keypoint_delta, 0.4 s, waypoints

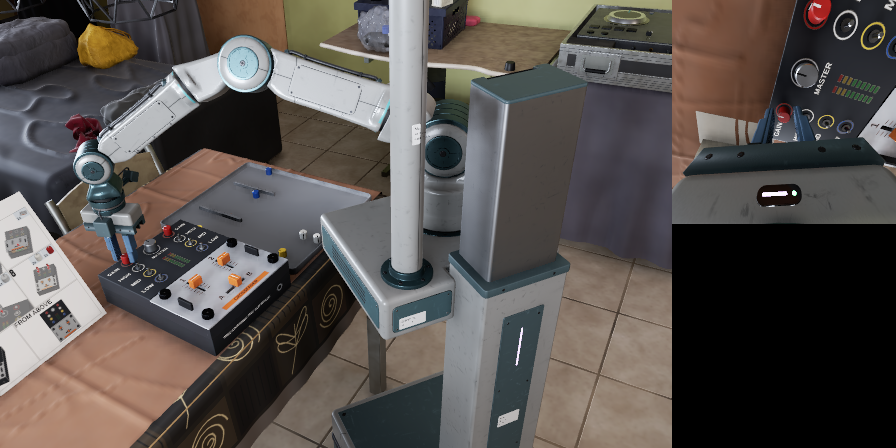R -492 743 1027, 0 100 1, 98 0 -21, 27. Base. Camera 842, -3 56 83, 100 6 0

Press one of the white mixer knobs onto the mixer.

R511478504 B500500500
